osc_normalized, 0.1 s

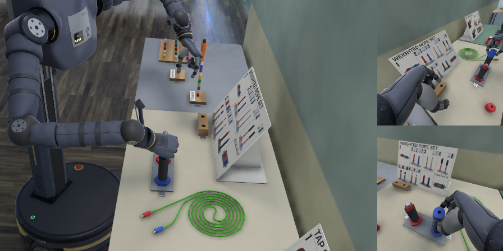R 558 -210 157, -22 49 -85, 91 42 1, 17, tips 15 25 124, 15 68 125, 6 45 63, -10 42 56, -22 41 51. L 481 181 243, -8 -47 -88, -99 17 -1, 32, tips 14 -14 124, 15 -79 126, 6 -43 74, -10 -40 66, -22 -39 60. Base. Camera 930 -1209 1024, -23 78 -58, 93 34 9

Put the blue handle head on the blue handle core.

[0.000, 0.000, 0.000, 0.001, -0.001, -0.007, 0.97, 0.004, 0.008, 0.000, 0.000, 0.000, 0.000, 0.000, 0.000, 0.000, 0.000, 0.000, 0.000, 0.000, 0.000, 0.000, 0.000, 0.000, 0.000, 0.000, 0.000, 0.000, 0.34, 0.000, 0.000, 0.000, 0.000, 0.000, 0.000, 0.000, 0.000, 0.000, 0.000, 0.000, 0.000, 0.000, 0.000, 0.000, 0.000, 0.000, 0.000]
